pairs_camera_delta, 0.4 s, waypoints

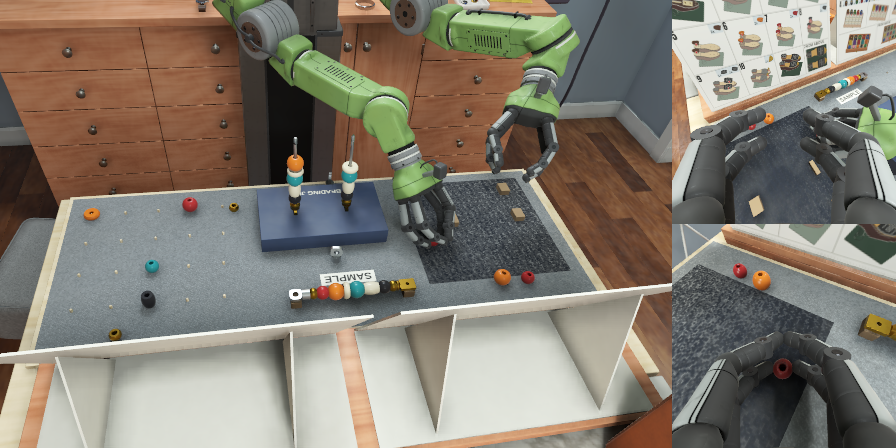R 194 24 1003, 41 90 14, -77 42 -48, 0, tips 18 -7 147, 18 7 147, -18 16 147, -18 -20 147. L 313 -99 930, -32 94 -14, -94 -29 20, 39, tips 18 27 146, 18 -27 147, -18 -27 147, -18 27 147. Base. Camera 757, 6 -70 -71

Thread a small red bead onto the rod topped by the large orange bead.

R: position x=-1 y=+1 z=+1 thumb thumb_x=+0 thumb_y=+2 thumb_z=-2 index index_x=+0 index_y=-6 index_z=-3 middle middle_x=+0 middle_y=-7 middle_z=-2 ring ring_x=+0 ring_y=+6 ring_z=-2 | L: position x=+0 y=+0 z=+0 grip=+1 thumb thumb_x=+0 thumb_y=+1 thumb_z=+0 index index_x=+0 index_y=+0 index_z=+0 middle middle_x=+0 middle_y=+1 middle_z=+0 ring ring_x=+0 ring_y=+0 ring_z=+0 | base forward=+0 left=+0 turn_left=+0.0
